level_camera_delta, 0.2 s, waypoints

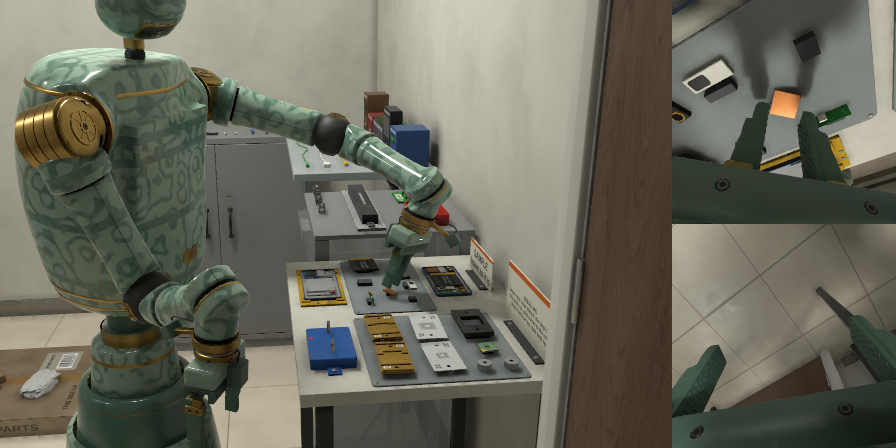R -184 612 926, -7 100 2, 28 0 96, 110. L 114 572 1387, -35 94 -4, -51 -22 -83, 27. Base. Camera 604, 0 31 95, 100 1 0

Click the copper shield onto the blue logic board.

L497509501 B500500500
